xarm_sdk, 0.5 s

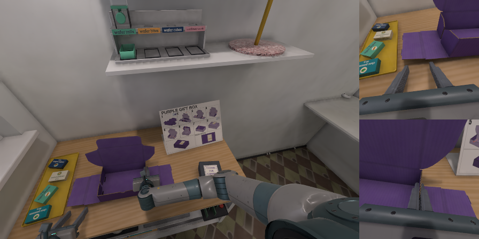R 599 42 24, 84 0 -54, -8 -99 -12, 3. L 467 384 33, 76 -7 -64, -9 -100 0, 64. Base. Camera 129 -22 819, 71 -22 -67, -30 -96 0
right.set_servo_cartesian([598.9, 42.4, 24.1, -167.8, -56.5, -14.7])
right.set_gripper_position(17)
left.set_servo_cartesian([466.9, 384.0, 32.5, 179.7, -50.0, -4.7])
left.set_gripper_position(427)
base.move(0.0, 0.0, 0.0)

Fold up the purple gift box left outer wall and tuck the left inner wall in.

right.set_servo_cartesian([600.8, 42.8, 16.9, -177.5, -57.4, -6.4])
right.set_gripper_position(0)
left.set_servo_cartesian([504.5, 367.3, 28.3, 170.0, -49.2, -11.0])
base.move(-0.1, 0.0, 0.0)
